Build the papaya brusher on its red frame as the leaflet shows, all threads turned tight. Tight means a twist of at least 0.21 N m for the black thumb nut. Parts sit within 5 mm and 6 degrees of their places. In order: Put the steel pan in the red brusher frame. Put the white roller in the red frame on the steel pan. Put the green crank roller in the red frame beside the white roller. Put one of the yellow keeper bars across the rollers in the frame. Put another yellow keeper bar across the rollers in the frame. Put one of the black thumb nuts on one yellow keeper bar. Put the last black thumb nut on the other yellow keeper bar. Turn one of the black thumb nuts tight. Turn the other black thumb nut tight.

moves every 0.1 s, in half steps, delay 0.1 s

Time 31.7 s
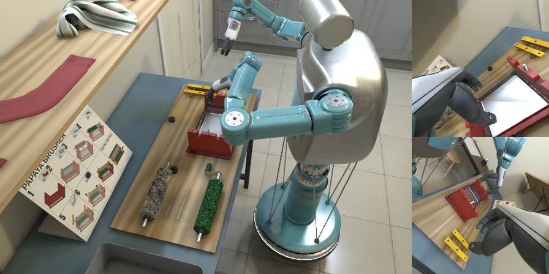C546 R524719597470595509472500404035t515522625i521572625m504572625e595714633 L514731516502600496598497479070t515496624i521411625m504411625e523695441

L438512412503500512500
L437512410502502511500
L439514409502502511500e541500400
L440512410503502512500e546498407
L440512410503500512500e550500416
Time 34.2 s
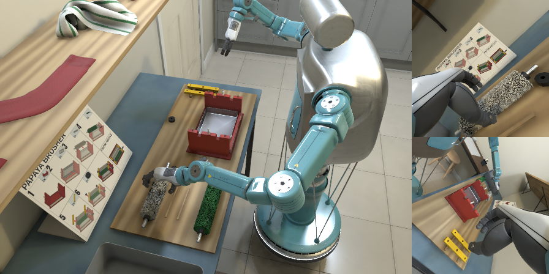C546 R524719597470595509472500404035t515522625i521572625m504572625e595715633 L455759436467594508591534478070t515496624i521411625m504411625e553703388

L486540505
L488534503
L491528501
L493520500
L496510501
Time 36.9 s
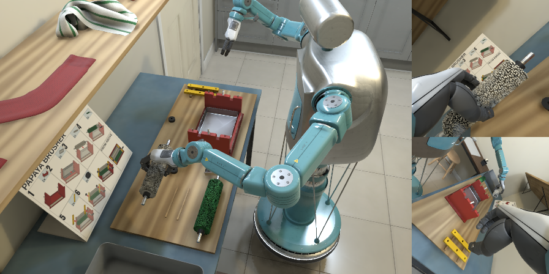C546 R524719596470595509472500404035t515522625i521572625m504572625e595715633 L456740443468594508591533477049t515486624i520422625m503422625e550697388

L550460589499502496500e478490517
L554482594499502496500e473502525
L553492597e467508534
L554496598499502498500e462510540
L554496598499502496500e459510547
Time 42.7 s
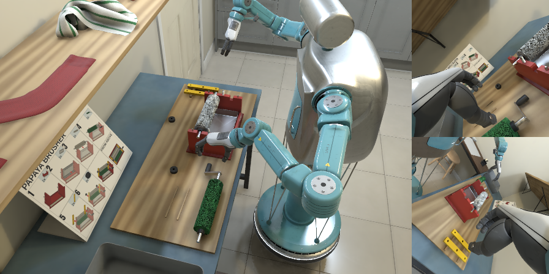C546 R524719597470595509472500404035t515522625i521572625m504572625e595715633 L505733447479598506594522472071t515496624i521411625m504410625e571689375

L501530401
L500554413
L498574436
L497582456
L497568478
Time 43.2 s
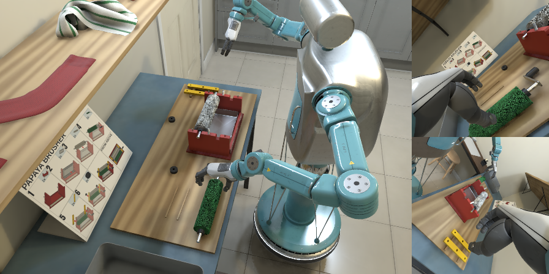C546 R524719597470595509472500404035t515522625i521572625m504572625e595714633 L504746425480598506594521473071t515496624i521411625m504410625e591683371

L496544493
L496520501
hold
L500500500
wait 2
L497514502
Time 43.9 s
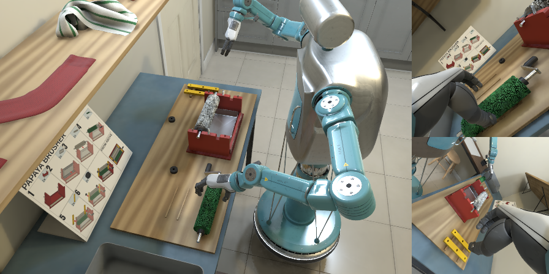C546 R524719597470595509472500404035t515522625i521572625m504572625e595714633 L504754423480598506594521473071t515496624i521411625m504410625e588685371

L494530502
L492542503
L492544503
L492540503
L492536503
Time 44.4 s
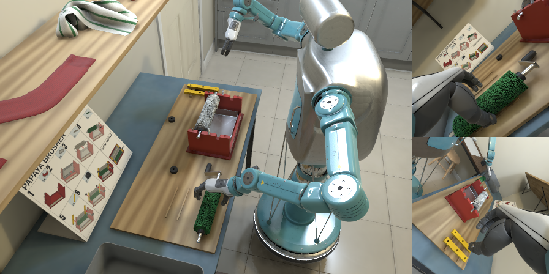C546 R524719597470595509472500404035t515522625i521572625m504572625e595714633 L502762423480598506594521473071t515496624i521411625m504410625e584688371

L494530502
L496522501
L497510499
hold
hold
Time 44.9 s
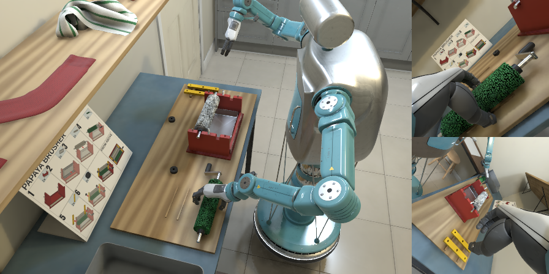C546 R524719597470595509472500404035t515522625i521572625m504572625e595714633 L501769424480598506594521473071t515496624i521411625m504410625e581691372

Lt500494500i500505500m500505500
hold
Li500505500m500505500
Lt500495500i500505500m500505500
Lt500495500i500505500m500505500
Li500505500m500505500
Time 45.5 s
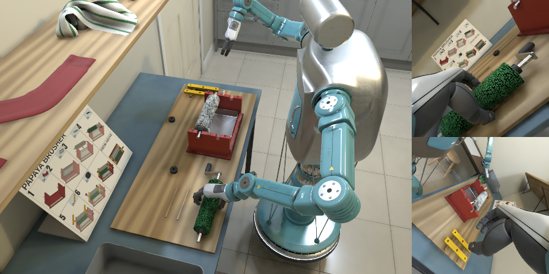C546 R524719597470595509472500404035t515522625i521572625m504572625e595714633 L501769424480598506594521473059t515490624i521417625m504416625e581691372

Lt500501500i500505500m500505500
Lt500494500m500502500
Lt501478497i500512498m500506498
Lt503463491i499521496m501510497
L500488500t503460489i499524495m501512497
L498464501t503460488i499526494m500515497
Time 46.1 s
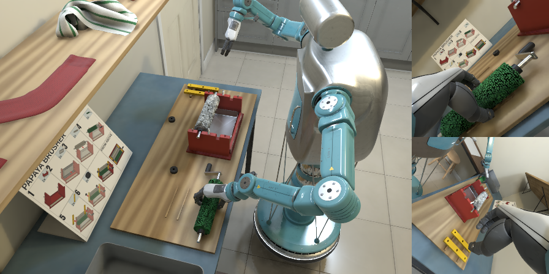C546 R524719597470595509472500404035t515522625i521572625m504572625e595714633 L501769424480598506594521473050t515486624i521421625m504421625e581691372

L498432504
L499404510500500500500m500515496
L500390517
L498388523
L498392526
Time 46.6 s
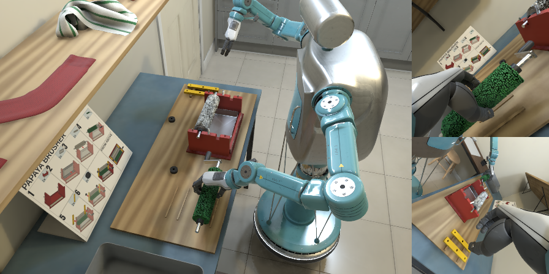C546 R524718596470595509472500404035t515522625i521572625m504572625e595714633 L500751426480598506594521473049t515486624i521422625m504421626e585686371

L498394530
L500406546499500498500
L499426570
L499452592e417510520
L500476604499500498500e400510531
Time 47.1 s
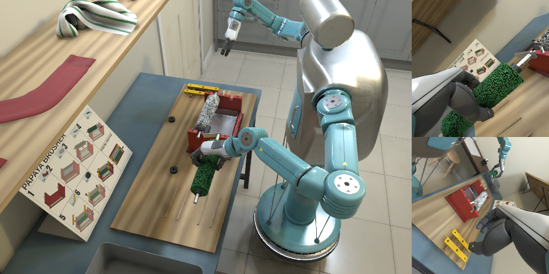C546 R524718596470595509472500404035t515522625i521572625m504572625e595714633 L500726437481598505594519473049t515486624i521422625m504421625e580685372

L500490608e392510544
L504498610501500497500e391514557
L509498610e394512569
L515498608499502498500e400510577
L519496608499502498500e407506587
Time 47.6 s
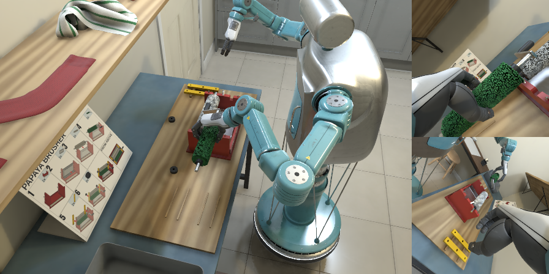C546 R524719596470595509472500404035t515522625i521572625m504572625e595714633 L501724465483598505595517473049t515486624i521422625m504421625e552688386

L525496606e414502594
L532496604501500497500e423500605
L536496604e434500610
L538496602e444498615
L539498601499500498500e454496618
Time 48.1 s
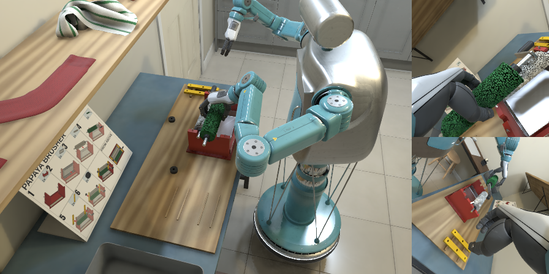C546 R524718597470595509472500404035t515522625i521572625m504572625e595714633 L508723494485599504595515473049t515486624i521422625m504421625e530689412

L539502597e467498619
L540506591501502497500e480498610
L534524571e490490582
L520548540e497500543
L508558516500500500500e500518517
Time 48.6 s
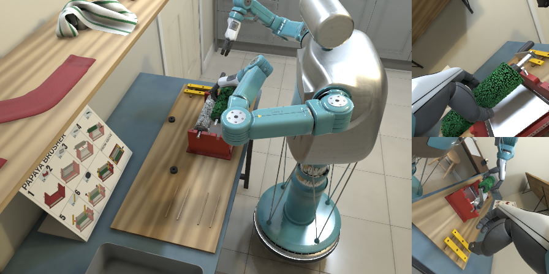C546 R524719597470595509472500404035t515522625i521572625m504572625e595714633 L518726518487599504595514472049t515486624i521422625m504421625e522688441

L502548503e502522506
L500528500
hold
hold
hold
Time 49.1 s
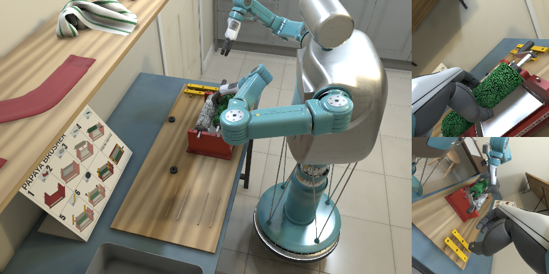C546 R524719597470595509472500404035t515522625i521572625m504572625e595714633 L519737520487599504595514472049t515486624i521422625m504421625e523692443

hold
hold
L502512499498500501500
L502526499
L503534501496498501500
L501532502
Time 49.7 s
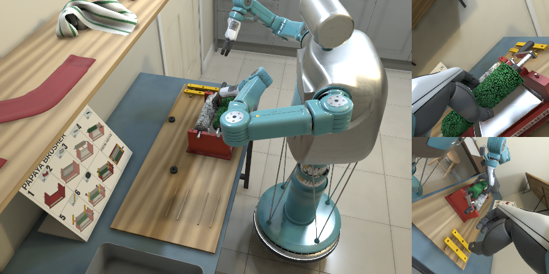C546 R524719597470595509472500404035t515522625i521572625m504572625e595715633 L519741520486599503595514472049t515486624i521422625m504421625e523694443

L500530500
L502524499
L502520499
L500514500
hold
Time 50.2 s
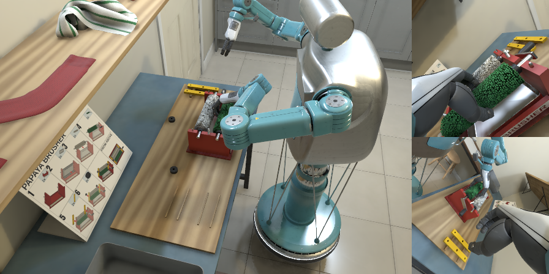C546 R524719597470595509472500404035t515522625i521572625m504572625e595714633 L520749520486599501595514473049t515486624i521422625m504421625e523699444

L500502500
hold
hold
R495516489 L500502500t502469492i499520496m501511497
R489536473499502498500 Lt501489499i500507499m500504499
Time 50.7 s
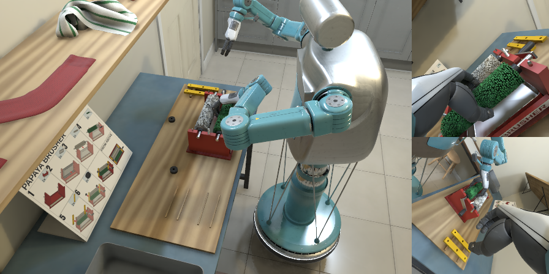C546 R524719596470595509472500404035t515522625i521572625m504572625e595714633 L520749520485599501595514473049t515485624i521421625m504421625e524700444

R484556458498504497500 Lt500501500i500499500m500499500
R480568449499506496500 Lt500501500i500499500
R477576441499506496500 Lt500501500i500499500m500498500
R477576441498506497500 L498496501t500502500i500499500m500497500
R479572444499506498500 L502478499t500506499i500495500m500493499e497484499
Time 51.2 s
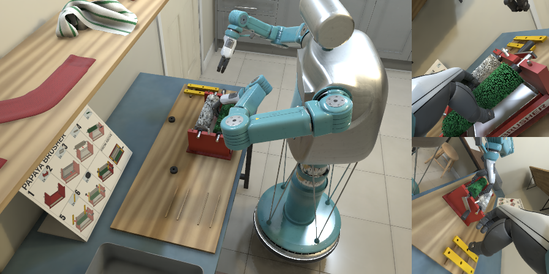C546 R519736584474596509468500405035t515522625i521572625m504572625e593722629 L520749520485599501595514473054t515488625i521418625m504420626e524700444

R481566450499504498500 L502458496i500495500m500493499e496470498
R486548461499502498500 L498442482500502500500t500502500i500497500m500496499e495462479
R492530477499502498500 L490436463501504502500t500498500i500501500m500501500e498460453
R495514489 L474450440501506502500i500503500m500503500
L460468423501508502500
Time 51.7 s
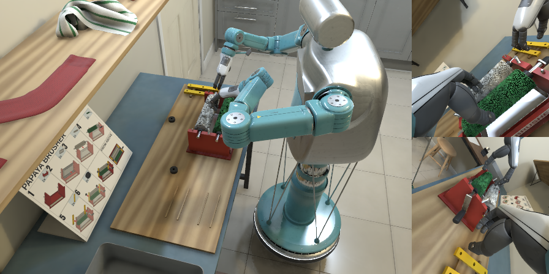C546 R515749574476597509465500406035t515522625i521572625m504572625e590731622 L518736514485599502595515471062t515492624i521415625m504414625e523692439

L454476413502510503500i500501500
L451476410502510503500e544480376
L451476410502510503500e555480381
L452478411502510503500e564484392
L452478411502508503500e570488400
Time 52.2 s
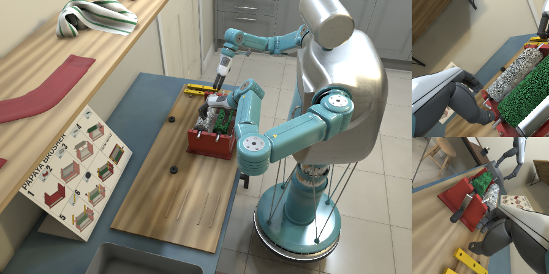C546 R515749573476597509465500406035t515522625i521572625m504572625e590731621 L506730491483598506591518463059t515490624i521417625m504416625e532687408

L451478410502508503500e573488415
L451478410503508505500e575490425
L451476410503508505500
L452478411502510503500
L452478411502510503500
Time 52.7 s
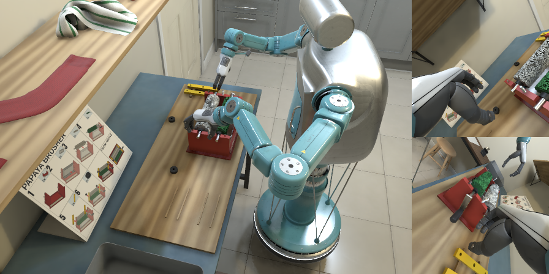C546 R515749573476597509465500406035t515522625i521572625m504572625e590731621 L493724467480597510587523456059t515490624i521417625m504416625e551684386

L453480416502508503500
L459480424502508503500
L469486444501506504500
L481490465
L492496484
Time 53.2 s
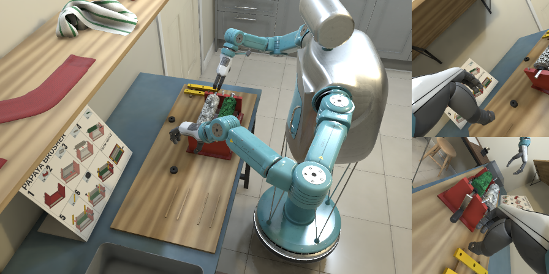C546 R515749573476597509465500406035t515522625i521572625m504572625e590731621 L482719449478597513583526451059t515490624i521417625m504416625e563683378

hold
hold
hold
R511512498
R523526494500502500500
R532536493
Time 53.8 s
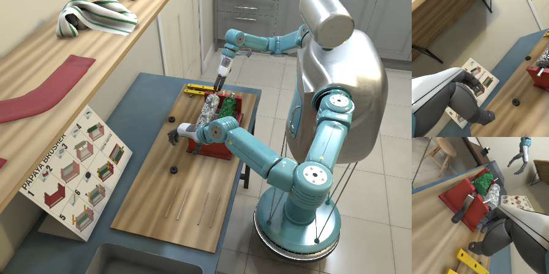C546 R516751573476597509465500406035t515522625i521572625m504572625e591731621 L481718447477597513583526451059t515490624i521417625m504416625e564683378

R535536491
R530530492
R524524493
R523520494
R524518493
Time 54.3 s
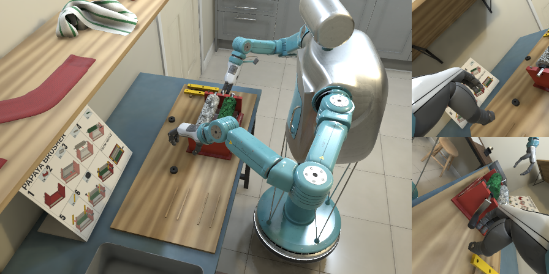C546 R524759571476597509464500407035t515522625i521572625m504572625e600733622 L481718447477597513583526451059t515490624i521417625m504416625e564683378

R522512493
R517508496e518506498
R511504498
R503502498
hold
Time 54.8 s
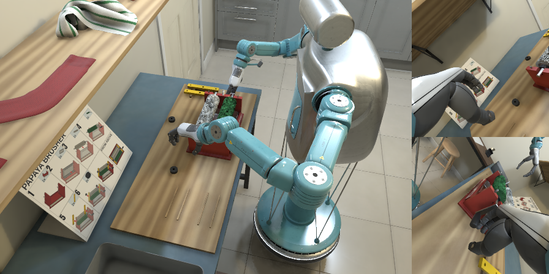C546 R528761570476597509464500407035t515522625i521572625m504572625e605734622 L482718447477597513583526451059t515490624i521417625m504416625e564683378

hold
R478498510501498502500i500499500m500499500
R452494522
R426492533501496504500
R409488540501494504500
R400486545501492504500
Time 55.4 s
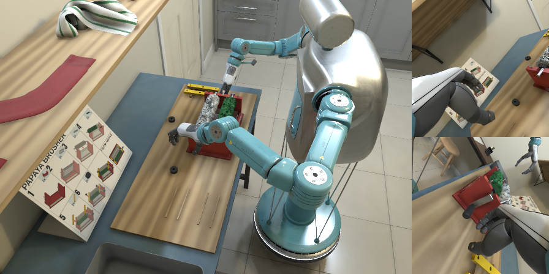C546 R519760574474596509466500406034t515522625i521571625m504571625e598734621 L481718447477597513583526451059t515490624i521417625m504416625e564683378

R400488545501492504500t500501500
R410494541502494503500
R423500535502496503500
R451514524502498503500
R478524510
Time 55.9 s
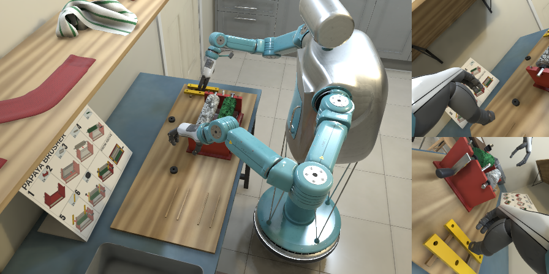C546 R495758585471595508472500404033t516523625i521571625m504571625e579730617 L481718447477597513583526451059t515490624i521417625m504416625e564683378

R495520503
hold
hold
hold
R500514500
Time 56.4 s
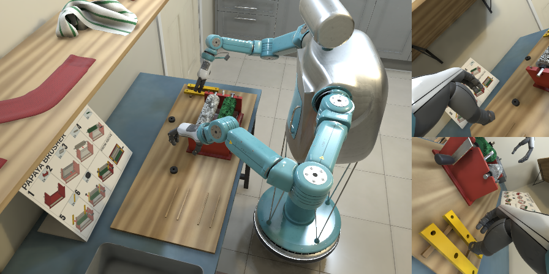C546 R492762586470595509472500404033t516523625i521571625m504571625e578731616 L481718447477597513583526451059t515490624i521417625m504416625e564683378

R500528500
R500538500
R500538500500498500500
R500530500
R500520500
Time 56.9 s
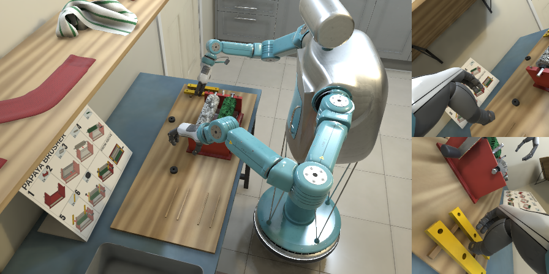C546 R492769586470595508473500404033t516523625i521571625m504571625e579733614 L481718447477597513583526451059t515490624i521417625m504416625e564683378

R500512500
R500504500
hold
hold
Rt500505500i500496501m500496501
hold
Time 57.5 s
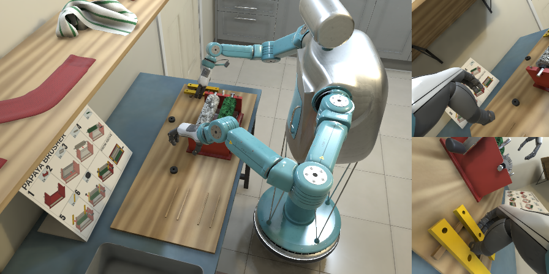C546 R492772586470595508473500404033t516523625i521571625m504571625e579734614 L481718447477597513583526451059t515490624i521417625m504416625e564683378

Rt499505500i500495500m500495500
Rt499505500i500492500m500494500
Rt500505500i500493500m500494500
Rt500505500i500493500m500495500
Rt500500499i500493499m500500499
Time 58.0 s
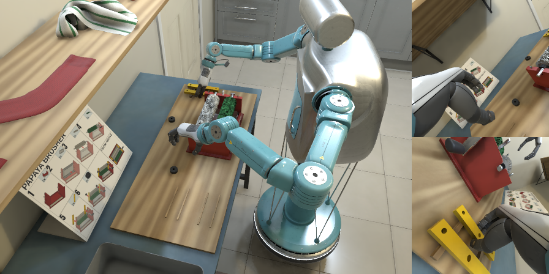C546 R492771586470595508473500404019t515529625i521564627m504564626e579733614 L482718447477597513583526451059t515490624i521417625m504416625e564683378

Rt501509497i500492497m500497498
Rt502517494i499488495m500494497
Rt502524492i499486494m500492497
R500488500i499486495
R500464500t501516496i500490497m500496499
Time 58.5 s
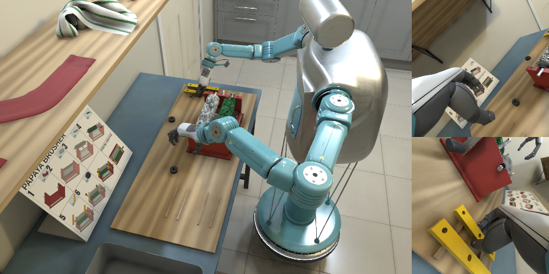C546 R492771586470595508473500404016t515530624i521561625m504562625e579734614 L481718447477597513583526451059t515490624i521417625m504416625e564683378

R499434496
R501410487i500492498m501495499
R503396479t500514495m501492497
R503394472t500515494m501490496
R504400459t500517494i499494498
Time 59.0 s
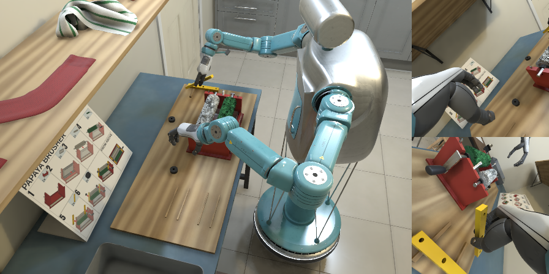C546 R492750583470595509473500404012t516533624i521556624m504564626e576728616 L481718447477597513583526451059t515490624i521417625m504416625e564683378

R506414441t500518493i499493497
R509438420m500489496e459496472
R509466402
R509488392t499518494i500496499
R510498390
